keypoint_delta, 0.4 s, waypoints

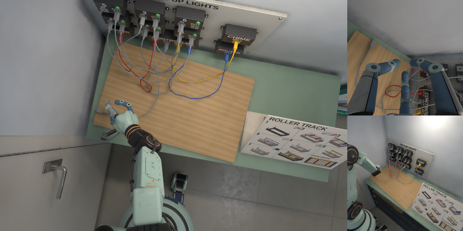R -212 965 112, -58 51 64, 37 -53 76, 26, tips 0 -21 146, 18 11 146, -19 11 146. Base. Camera 2015, 2 100 8, 100 -2 0

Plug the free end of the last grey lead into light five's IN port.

R464634538463506392425512413t500499500i500500500m499500500 B500500500
